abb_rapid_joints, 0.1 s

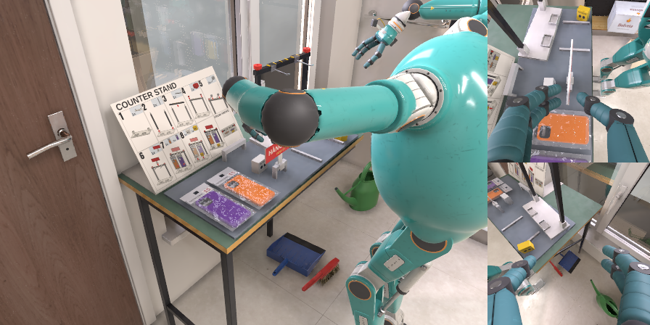R joints 134 128 -123 130 -68 49 -116, 385 -339 244, 48 47 -74, 70 -71 0, 100, tips 0 -59 146, 12 58 147, -12 58 147. L joints 51 103 -46 121 -51 56 -156, 366 269 179, 6 -57 -82, -100 -3 -5, 22, tips 0 21 145, 12 -19 147, -12 -19 147. Torso joints 468. Base. Camera -206 1001 713, 56 -61 -55, -75 -66 -3
T_ROB_R: MoveAbsJ [133.9,127.6,-122.6,129.5,-67.7,48.8,-115.7], vmax, fine, tool0;
T_ROB_R: g_MoveTo 100.3;
T_ROB_R: Set_thumb [0.0,-59.1,145.7];
T_ROB_R: Set_index [11.5,58.4,146.9];
T_ROB_R: Set_middle [-11.5,58.2,147.1];
T_ROB_L: MoveAbsJ [51.0,102.6,-45.8,121.1,-51.1,55.5,-156.5], vmax, fine, tool0;
T_ROB_L: g_MoveTo 22.4;
T_ROB_L: Set_thumb [0.0,20.5,145.4];
T_ROB_L: Set_index [11.5,-19.1,146.7];
T_ROB_L: Set_middle [-11.5,-19.0,147.0];
Set_torso [467.8];
Set_base [0.0,0.0,0.0];

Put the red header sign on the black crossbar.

T_ROB_R: MoveAbsJ [133.8,127.6,-122.6,129.5,-67.8,48.8,-115.7], vmax, fine, tool0;
T_ROB_R: g_MoveTo 100.8;
T_ROB_R: Set_thumb [0.0,-58.6,145.9];
T_ROB_R: Set_index [11.5,58.3,146.8];
T_ROB_R: Set_middle [-11.5,58.6,147.0];
T_ROB_L: MoveAbsJ [49.5,103.8,-46.3,120.8,-50.0,54.9,-159.3], vmax, fine, tool0;
T_ROB_L: g_MoveTo 22.7;
T_ROB_L: Set_thumb [0.0,20.2,144.8];
T_ROB_L: Set_index [11.5,-18.9,146.9];
T_ROB_L: Set_middle [-11.5,-18.9,147.1];
Set_base [-0.1,-0.1,0.0];
